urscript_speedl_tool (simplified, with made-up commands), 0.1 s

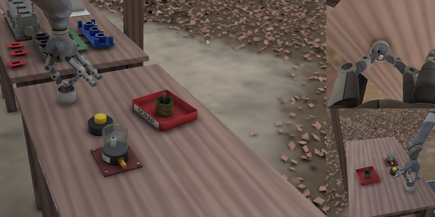R -355 725 1443, 0 100 0, 98 0 -19, 28, tips 0 -27 176, 30 125 157, 0 25 178, -30 125 157. Base. Camera 821, 1 50 86, 100 -3 0

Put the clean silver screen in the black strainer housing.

speedl(in_tool([-0.002, 0.007, 0.011, 0.00, 0.00, 0.00]), a=5)
rq_move(207)
set_thumb([0.000, 0.000, 0.000])
set_index([0.000, 0.000, 0.000])
set_middle([0.000, 0.000, 0.000])
set_ring([0.000, 0.000, 0.000])
set_base([0.000, 0.000, 0.00])
